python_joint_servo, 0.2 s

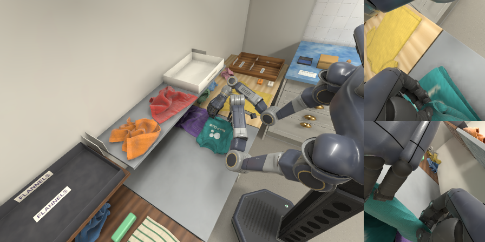R joints 8 39 10 65 48 -98 -91, 570 -159 161, 20 24 -95, 12 96 27, 3, tips 15 43 122, 21 60 125, 4 61 125, -13 56 122, -27 58 109. L joints -14 51 -48 73 42 -85 -38, 438 -142 162, 21 24 -95, 11 96 27, 0, tips 17 -44 122, 20 -58 125, 4 -58 125, -13 -54 122, -27 -56 109. Torso joints 666. Base. Camera 238 622 978, 43 -56 -71, -84 -54 -8
right.servo_j([0.147, 0.686, 0.166, 1.131, 0.839, -1.716, -1.592])
right.gripper.move(0.003)
right.move_thumb(0.015, 0.043, 0.122)
right.move_index(0.021, 0.060, 0.125)
right.move_middle(0.004, 0.061, 0.125)
right.move_ring(-0.013, 0.056, 0.122)
right.move_little(-0.027, 0.058, 0.109)
left.servo_j([-0.250, 0.884, -0.837, 1.271, 0.736, -1.485, -0.668])
left.gripper.move(0.000)
left.move_thumb(0.017, -0.044, 0.122)
left.move_index(0.020, -0.058, 0.125)
left.move_middle(0.004, -0.058, 0.125)
left.move_ring(-0.013, -0.054, 0.122)
left.move_little(-0.027, -0.056, 0.109)
torso.move(0.666)
base.move(0.000, 0.000, 0.000)

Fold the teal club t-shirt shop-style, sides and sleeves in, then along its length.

right.servo_j([0.174, 0.688, 0.178, 1.091, 0.855, -1.725, -1.632])
right.gripper.move(0.000)
right.move_thumb(0.017, 0.055, 0.117)
right.move_index(0.020, 0.050, 0.121)
right.move_middle(0.005, 0.056, 0.123)
left.servo_j([-0.294, 0.904, -0.840, 1.209, 0.734, -1.472, -0.659])
left.move_thumb(0.018, -0.056, 0.117)
left.move_index(0.020, -0.049, 0.122)
left.move_middle(0.005, -0.055, 0.123)
